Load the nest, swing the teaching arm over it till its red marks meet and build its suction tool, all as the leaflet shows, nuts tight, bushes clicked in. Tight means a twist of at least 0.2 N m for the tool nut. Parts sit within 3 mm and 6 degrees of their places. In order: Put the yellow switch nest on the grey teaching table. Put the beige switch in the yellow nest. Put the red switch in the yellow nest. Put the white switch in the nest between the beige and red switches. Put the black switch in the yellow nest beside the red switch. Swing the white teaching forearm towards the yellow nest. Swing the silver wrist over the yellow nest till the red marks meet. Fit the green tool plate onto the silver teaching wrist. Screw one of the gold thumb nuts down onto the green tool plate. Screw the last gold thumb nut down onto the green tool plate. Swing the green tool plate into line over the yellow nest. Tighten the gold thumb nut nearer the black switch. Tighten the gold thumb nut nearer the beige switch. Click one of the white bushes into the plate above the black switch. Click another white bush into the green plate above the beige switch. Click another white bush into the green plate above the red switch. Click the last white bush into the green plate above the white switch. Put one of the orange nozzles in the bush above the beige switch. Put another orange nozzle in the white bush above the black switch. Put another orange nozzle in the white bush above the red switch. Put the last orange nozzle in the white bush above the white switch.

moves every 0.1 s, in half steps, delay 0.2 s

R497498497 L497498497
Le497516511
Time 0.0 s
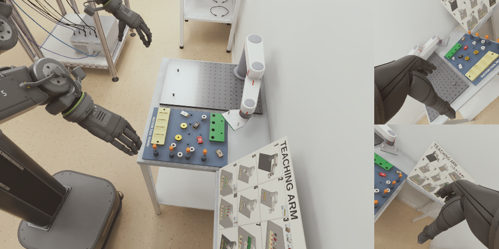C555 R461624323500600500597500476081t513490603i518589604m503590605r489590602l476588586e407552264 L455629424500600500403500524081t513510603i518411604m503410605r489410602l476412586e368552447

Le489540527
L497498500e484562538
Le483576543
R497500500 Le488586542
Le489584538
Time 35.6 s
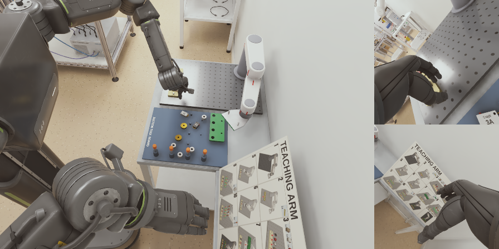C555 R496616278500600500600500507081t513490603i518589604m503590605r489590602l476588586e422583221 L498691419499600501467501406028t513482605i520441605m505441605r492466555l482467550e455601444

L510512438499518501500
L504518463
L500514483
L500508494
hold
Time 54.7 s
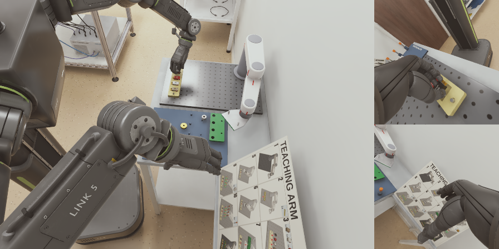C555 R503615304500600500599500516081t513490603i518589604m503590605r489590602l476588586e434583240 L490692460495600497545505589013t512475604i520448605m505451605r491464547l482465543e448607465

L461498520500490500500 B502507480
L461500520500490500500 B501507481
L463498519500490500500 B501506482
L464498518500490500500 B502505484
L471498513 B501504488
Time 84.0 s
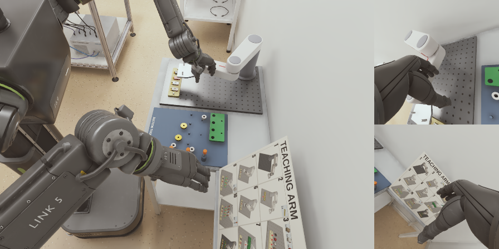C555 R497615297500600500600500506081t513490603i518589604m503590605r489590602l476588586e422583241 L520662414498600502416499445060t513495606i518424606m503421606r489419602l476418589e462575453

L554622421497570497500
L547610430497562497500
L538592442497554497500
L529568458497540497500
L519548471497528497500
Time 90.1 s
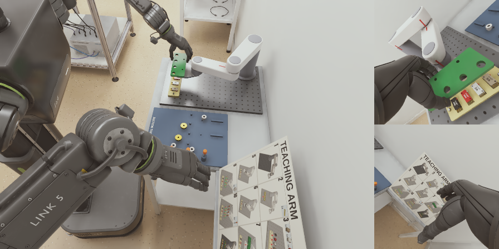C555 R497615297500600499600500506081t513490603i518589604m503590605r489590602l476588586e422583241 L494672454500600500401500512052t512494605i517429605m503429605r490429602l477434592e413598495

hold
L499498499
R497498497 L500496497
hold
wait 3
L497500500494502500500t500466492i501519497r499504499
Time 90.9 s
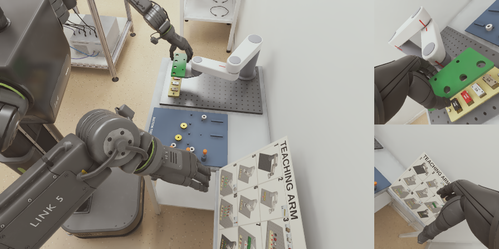C555 R497615297500600499600500506081t513490603i518589604m503590605r489590602l476588586e422583241 L495671454500600500401500512052t512494605i517429605m503429605r490429602l477434592e413598494

L496504501487502501500
L496508501486502502500
L496512501
L497512500494500500500
L499514499
L499514499t503466493r500505500
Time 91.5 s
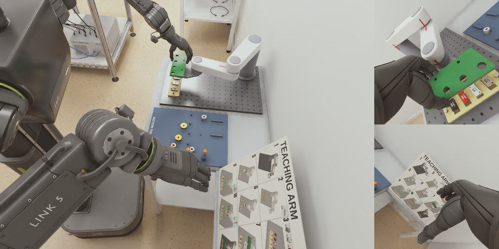C555 R497615297500600499600500506081t513490603i518589604m503590605r489590602l476588586e422583241 L494673454499600494401500513052t511494604i518429605m503429605r489428602l477434592e412598495

L497514500
L496514498
L497514497
L497514497
L499496499
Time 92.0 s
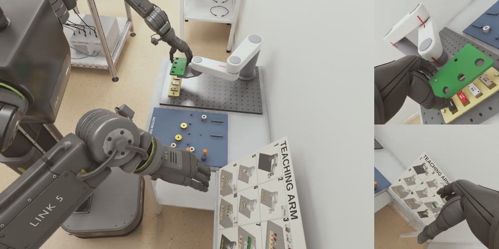C555 R497615297500600499600500506081t513490603i518589604m503590605r489590602l476588586e422583241 L495675454500600493401501513052t511494604i518429605m503429605r489428602l477434592e413599494

Lt504465492i499518498
hold
hold
hold
hold
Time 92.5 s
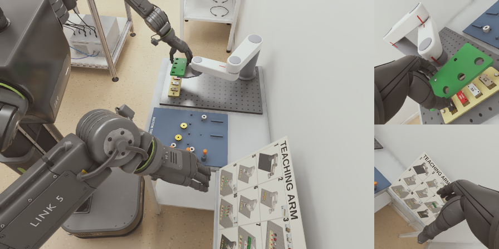C555 R497615297500600499600500506081t513490603i518589604m503590605r489590602l476588586e422583241 L495676454500600493401501513052t513494605i518429605m503429605r488429602l477434592e413599494

L496482498
L497468500
L497468500
hold
hold
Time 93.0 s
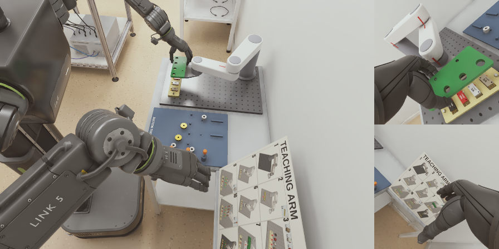C555 R497615297500600499600500506081t513490603i518589604m503590605r489590602l476588586e422583241 L494675454500600493401501513052t513493605i518429605m503429605r488429602l477434592e412599495

hold
Lt501466493i500520498r501505500
hold
L499500499503500500500
L499502499507502502500
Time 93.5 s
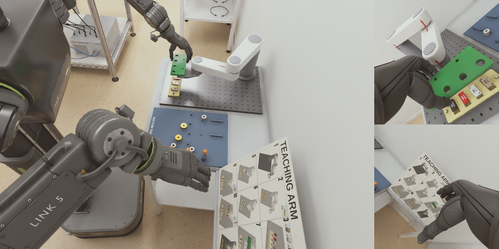C555 R497615297500600499600500506081t513490603i518589604m503590605r489590602l476588586e422583241 L494672454500600493401501513052t513493605i518429605m503429605r489429602l477434592e411598495

L499506499510502502500
L499508499
L499512499
L499512499
L497514500
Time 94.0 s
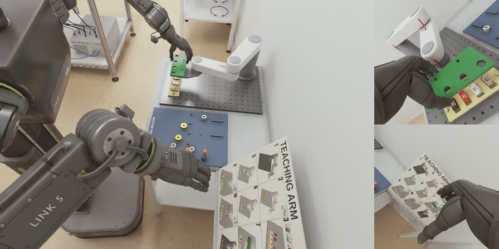C555 R497615297500600499600500506081t513490603i518589604m503590605r489590602l476588586e422583241 L495673454499600497401499514052t513494605i518429606m503429605r489429602l477434592e413598495

L497514500
L497514500
L497512500
L497512500
L499508499t500465492i499519497
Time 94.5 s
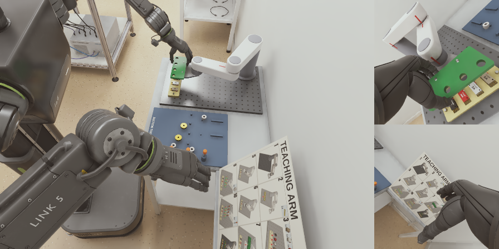C555 R497615297500600499600500506081t513490603i518589604m503590605r489590602l476588586e422583241 L495676454499600498401499514052t513494605i518429606m503429605r489429602l477434592e414599494

L499506499
hold
Lt500478497i499512499m501506499r501503500
L500500500500500500500t500496500i500502500m500501500r500501500
Lt500501500i500499500m500499500r500499500l500499500
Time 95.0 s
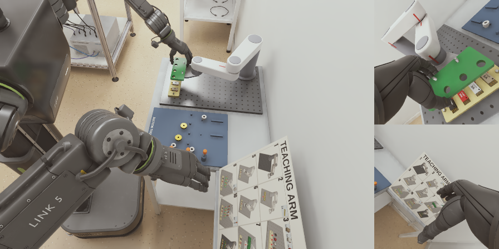C555 R497615297500600499600500506081t513490603i518589604m503590605r489590602l476588586e422583241 L495677454499600498401500514052t513494605i518429606m503429605r489429602l477434592e415599494

Lt500501500i501498500m500498500r500498500l500498500
Lt500501500i500497500m500497500r500497500l500497500
L497498500t500501500i500497500m500497500r500497500l500497500
Lt500507500i500492500m500492501r500493500l500493500
Lt500506500i500491500m500489501r500493500l500491499
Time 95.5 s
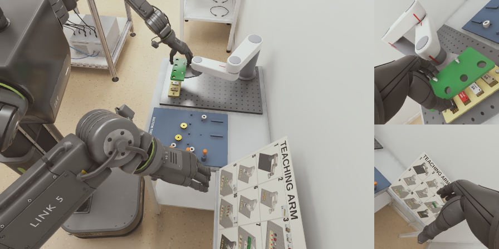C555 R497615297500600499600500506081t513490603i518589604m503590605r489590602l476588586e422583241 L495677454500600498401500513057t513497604i518427606m503428605r489427602l477432592e415599494

Lt500503500i500495500m500490500
Li499500500m500493500l500495498
hold
Lt500499500m500501500
L497498500m500503500
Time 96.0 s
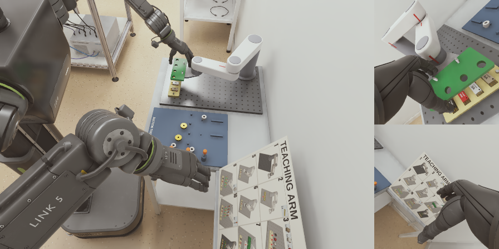C555 R497615297500600499600500506081t513490603i518589604m503590605r489590602l476588586e422583241 L495677454499600498401500514073t513502604i518419606m503416605r489420602l477422591e415599494

hold
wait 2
L499470499501500499500m500502500
R496498501 L496446498504500499500
L486446500
L474466502
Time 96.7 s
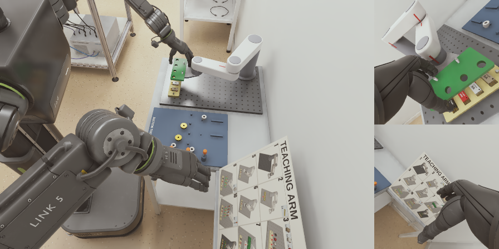C555 R497615297500600499600500506081t513490603i518589604m503590605r489590602l476588586e422583241 L495676454499600498401500513070t513501605i517420606m503418605r489420602l477421590e414599494

L470484504
R497500500 L472496502
R497500500
L489500500
hold
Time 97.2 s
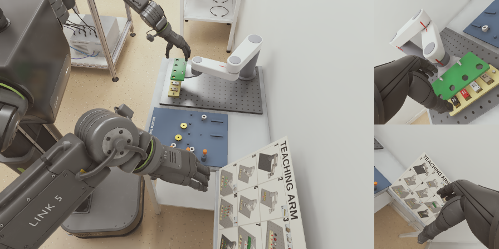C555 R497615297500600499600500506081t513490603i518589604m503590605r489590602l476588586e422583241 L491669454500600500401500513069t513501604i517420606m503420605r489419602l477421590e408599495

hold
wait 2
Lt500501500i500499500m500505499r500501500
Lt500504500i498496499m500523493r500515498l500505501
Lt500507500i497493499m501539475r501539484l503527500
Lt500507499i496493498m502536462r502544463l505545482
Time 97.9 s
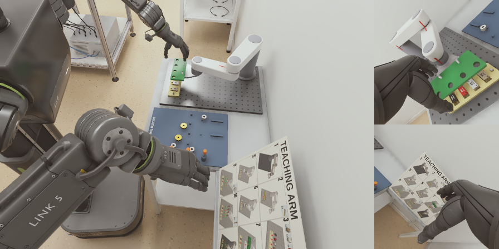C555 R497615297500600499600500506081t513490603i518589604m503590605r489590602l476588586e422583241 L490670454500600500401500514069t513502604i517420606m503421605r489420602l477421590e407599496

Lt500505499i497495499m502520466r502529458l504538463
Lr501510473l502517461
Lm500501493l500502477
Lm500500498r501500498
L499498496t500498501i500507502r500499496l500500497
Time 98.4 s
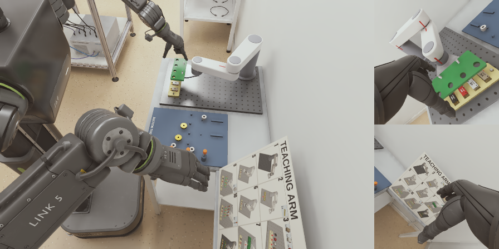C555 R497615297500600499600500506081t513490603i518589604m503590605r489590602l476588586e422583241 L490670454500600500401500514059t513510604i513412604m505463566r491466563l482468565e407599496

R497498500503500500500 L500496480t500492501i500513501
L504492460500498497500t500489501i500515501
L507488429t500488501i500511500r500500499
L512484403500496497500i500511500
R499500499 L517480373500496500500i500505500
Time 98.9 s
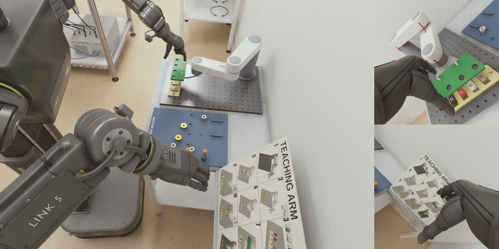C555 R497615297500600500600500506081t513490603i518589604m503590605r489590602l476588586e422583241 L490669452500600500401500513049t513505604i513424605m505463563r491466556l482468550e408599495

L520482353500494500500t500497498i500505500
L521498342t500493499i500504500e647496437
L521522342499494499500t500491500
L518554350t500498500i500504500
L516580360499494499500t500488499i501515498m500500498r500500498l501499499
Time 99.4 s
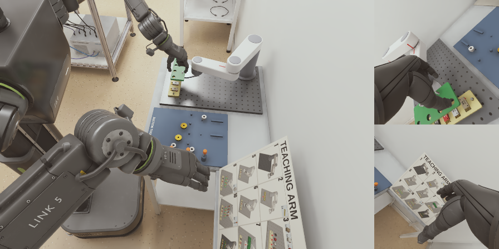C555 R497615297500600501600500505081t513490603i518589604m503590605r489590602l476588586e422584241 L493666431500600500401500510034t513495605i513433605m505463563r491466555l482468550e429598489

L514594367t500497500i500501500m500500499r500501500l501500500e612570388
L514598376499496499500t500497500i500501500e595574382
L511590390499496499500i499492501m500500501r500500501
L509576408
L507556432
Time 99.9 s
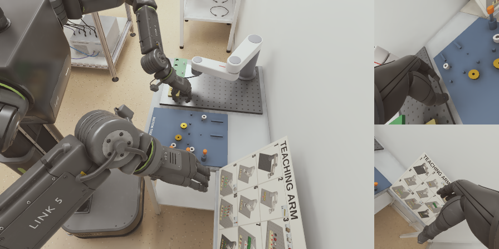C555 R497615297500600501600500506081t513490603i518589604m503590605r489590602l476588586e422584241 L498679402500600500400500507019t513484604i513442605m505463561r491466555l482467550e455608469

L504538455
L502522476
hold
hold
hold
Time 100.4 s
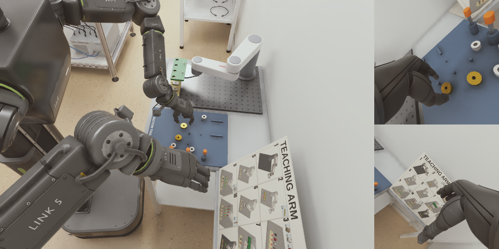C555 R497615297500600501600500506081t513490603i518589604m503590605r489590602l476588586e422584241 L500693385500600500400500505023t513485605i512436606m505463562r491466556l482467550e462617455

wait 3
R497498503 L498500504
R497498506
L498500504
hold
hold
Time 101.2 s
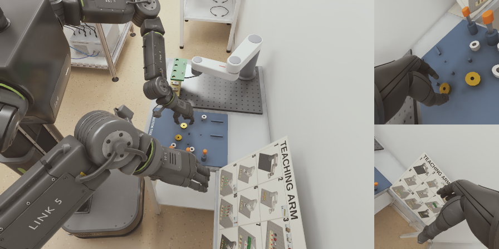C555 R497615297500600501600500506081t513490603i518589604m503590605r489590602l476588586e422584241 L500693385501600500400501505023t513485605i512436606m505463562r491466556l482467550e462618455

hold
L497510503
L496520501500502500500
L496528501
L497526503t499496500i500504500e500512492
L497520503500498500500t499494500i500506500e502508493
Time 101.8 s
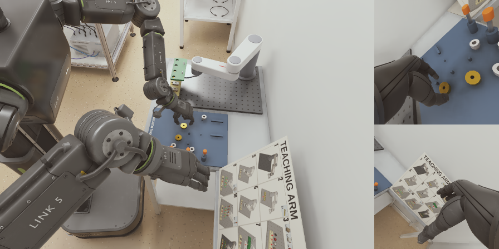C555 R497615297500600501600500506081t513490603i518589604m503590605r489590602l476588586e422583241 L500695385501600500400501505023t513485605i512436606m505463562r491466556l482467550e462619455

Lt500494500i500507500
Lt500495500i500507500
L499500501499498499500t500495500i500506500
Lt500499499i500503499
Lt501494499i501507498m500500499r500500499l500500499
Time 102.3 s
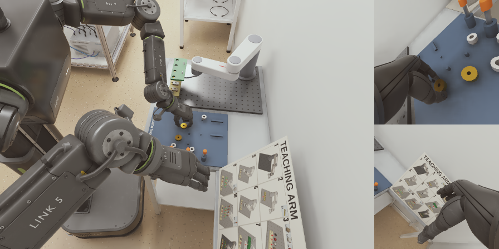C555 R497615297500600501600500506081t513490603i518589604m503590605r489590602l476588586e422583241 L500699386500600500400500505014t513479605i513443606m505463562r491466556l482467550e462620453

Lt501490497i502511496m500500497r500500497l500500498
Lt501487497i502512497
L499492501m500500497l501500498
R497498500499500499500 L499480501501500501500t501487497m500500497r500500498l501499498
L498470507501496501500t501491498i501508498r500500498
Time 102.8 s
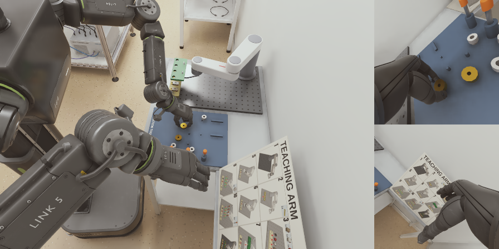C555 R497615297500600501600500506081t513490603i518589604m503590605r489590602l476588586e422583241 L500699386501600500400501504012t512478604i513445605m505463560r492466553l482467548e462621454

R499498499 L498462518501488501500t501495499i500505499m500500497r500500498l500500498
L496454537500474500500r500499498l500500498
L497440555500462500500l500499499e494464528
L497422572500450500500t501494498i501507498e496436534
L498406588500438500500t501492498i501508498r500499499e499410531
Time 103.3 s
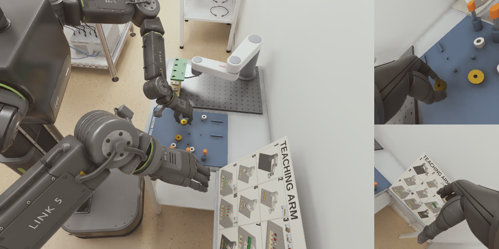C555 R497615297501600500600499506081t513490603i518589604m503590605r489590602l476588586e422584241 L500693388500600500400500499012t512478605i512445606m506463556r492466551l482467546e461618456

L496396598500430500500t501491498i501509498m500500499l500500499e501376527
L496390606500426500500t501489498i501510497m500499498r500499498l500499498e497348517
L496390609501424501500i502511497e490340507
L497396613501420501500t501488497i502512496e479348504
L497418616501418501500m500500499r500499499e473374501
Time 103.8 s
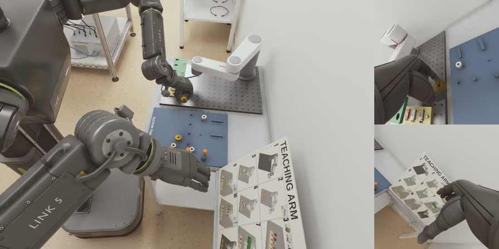C555 R497615297501600500600499506081t513490603i518589604m503590605r489590602l476588586e422584241 L499676404501600499409500459012t512478604i512445606m506463555r492465549l482466544e461599462

L496448617501416501500t502487497e474410502
L496478620501414501500e480444502
L497498622501414501500e484468504
L497510622501414501500e489484505
L497514619503416500500e491494508
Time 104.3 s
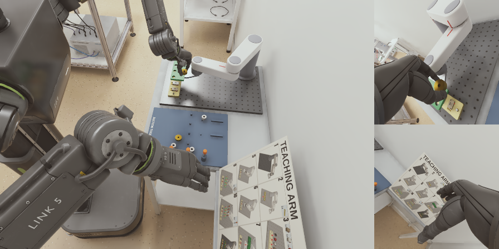C555 R497615297501600500600499506081t513490603i518589604m503590605r489590602l476588586e422583241 L499661427500600499444499417012t513478605i513446605m506462553r492464547l482465543e456576464

L496520609503424500500e496508510
L495530590503436500500e501518507
L496538565503456500500
L498540538501474501500
L498530518
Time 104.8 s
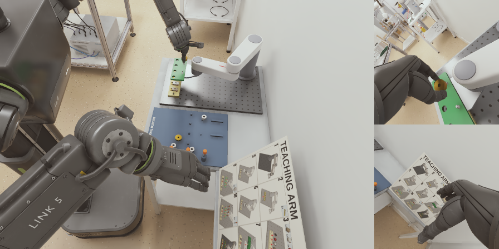C555 R497615297501600500600499506081t513490603i518589604m503590605r489590602l476588586e422584241 L499664448500600499492499400012t513478605i513445605m506462553r492464547l482465543e453575466

L498518507t500491498i501508498
Lt500494499i500505499m500500501
L497502500500500497500i501505499m500500502r500501501l500501501
Lr500501502
Lm500501502l500501502
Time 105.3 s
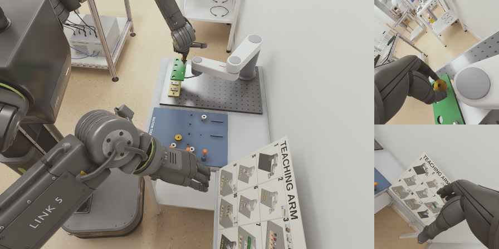C555 R497615297501600500600499506081t513490603i518589604m503590605r489590602l476588586e422584241 L499670454499600500507500400012t513478605i513445605m506462553r492464547l482465543e455579466

L499498501500500500500
hold
hold
L497500500
L497502500
L496506498500500497500
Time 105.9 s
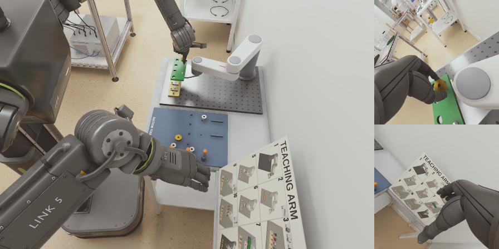C555 R497615297501600500600499506081t513490603i518589604m503590605r489590602l476588586e422584241 L499671454500600500507500400012t512478605i513445606m506463555r492465549l482466545e455579466

L497508500
L497512500
L497514500
L497512500
L497508500
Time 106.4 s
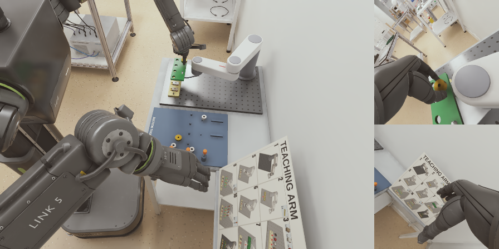C555 R497615297501600500600499506081t513490603i518589604m503590605r489590602l476588586e422584241 L499672454501600500507500400012t512478605i513445606m506463555r492465549l482466545e455580466

hold
L499502501
hold
Lt502494499
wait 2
L500498500500506500500t501496499i500504499
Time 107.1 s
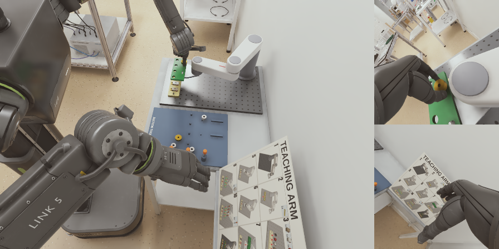C555 R497615297501600500600499506081t513490603i518589604m503590605r489590602l476588586e422584241 L499674454501600500507500400012t513478605i513445606m506463555r492465549l482466545e455581466

L500498497501518501500t500499500i500501500
L500498497501560501500t499500500i501500500
L500498497501604501500t500499500i500501500e455494548
L497498497499636501500t500499500i500501500e420512584
L494498497499652501500e384546613
L494498500499658499500e357572620
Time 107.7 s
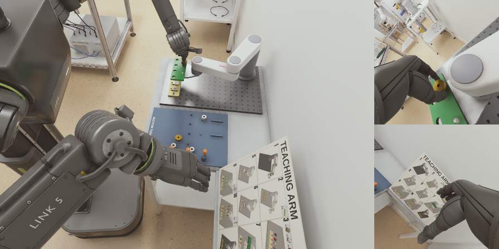C555 R497615297501600500600499506081t513490603i518589604m503590605r489590602l476588586e422584241 L499674454500600500481501402013t513479605i513443606m506463556r492465549l482466545e453580469

L497496503500660497500i501503499e342590609
L500496506502656496500e355582583
L500494508502648496500t500501500i501503499
L500494508502608493500t500504500i500499499
L500494506499554493500t500504500i500498500e466518513
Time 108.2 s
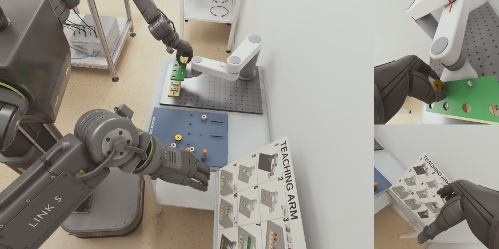C555 R497615297501600500600499506081t513490603i518589604m503590605r489590602l476588586e422584241 L499674453497600499405497470013t513478605i513443606m506463556r492465549l482466545e428592489

Re500498500 L500496503497480494500e487530504
L499498501497414497500t500501500i500498500m500500502r500500502l500500501
L499498499500370497500m500500504r500502503l500501503
L497496497502350496500t500499500m500500505e590512464
L499496496502350496500m500500504r500501504l501501503e607502450
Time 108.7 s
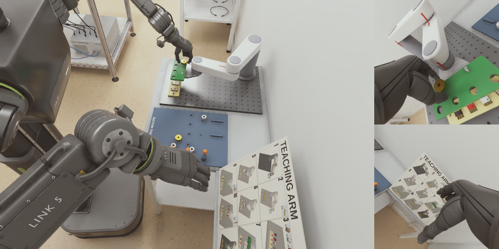C555 R497615297501600500600499506081t513490603i518589604m503590605r489590602l476588586e422583241 L499674454499600500400499496017t513482605i513441605m506463556r492465550l482466545e420598493

Re500498500 L499496496502358496500m500500503e629452427
L499496499503362497500r500500502e641408399
L500492506506356500500r500500501l500500501e639394379
L500488508508366500500t500498499i499500500e613410381
L500488506t500493499i500504500e571444415
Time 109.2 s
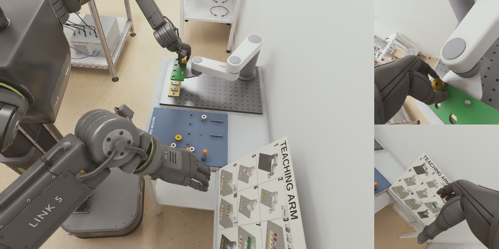C555 R497615297501600500600499505081t513490603i518589604m503590605r489590602l476588586e422583241 L499675453500600497448497415017t513481605i513439605m506464562r492466555l482467549e441594482

L500494503504476499500t501489498i501508499m500500498r500500498l500500498e529464458
L499496501503552500500t500500501i500501500m499500500r500500501l500500501
L496498501501608501500t500501500i500501500r500500501l500500501e455486543
L494498500501640501500t500495499i500505499r499500500l500500501e417508581
L494498500500654500500t500490497i501510498m500500498r500500497l501500498e379548610
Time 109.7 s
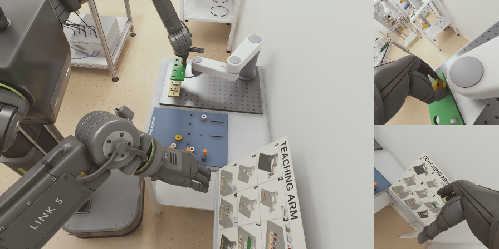C555 R497615297501600500600499506081t513490603i518589604m503590605r489590602l476588586e422583241 L499674453501600500492500400011t513477604i513442605m505464561r492466554l482467549e454582469

L497498500499660499500t500488497i501511497e351576617
L498496504500658497500i502512497m500500497e343586602
L501494507502652496500m500500497r500500498l501500498e365576573
L500494508502638496500t501493498i501509498m500500498e399554544
L500496508500594494500t499498499i499502499m500500501r500500499l500499500
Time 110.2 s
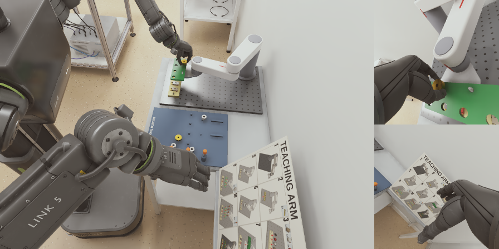C555 R497615297501600500600499506081t513490603i518589604m503590605r489590602l476588586e422583241 L499674453498600499411498455009t513475604i513443605m505464559r492467553l483467548e432590487

L501498507499538493500t498500500i499498500r500500501l500500501
Re500498500 L500498506500464494500t498501500i500497500e496522501
L500496503500404497500i500497500
L499496501500366497500
L499496499500350494500t499500500e594512460
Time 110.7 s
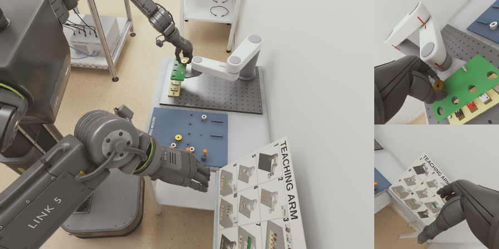C555 R497615297501600500600499506081t513490603i518589604m503590605r489590602l476588586e422583241 L499674454499600501400499507012t515478604i513442605m505464559r492467552l483467548e419597493

L499496496502352496500i500501500e614490446
Re499500499 L499496496503360497500e633440423
L499494499504362499500e643402394
L500490506506354500500t500501500e636394376
L500488508507374499500t500498500m500500503r500500503l500500502e605414387
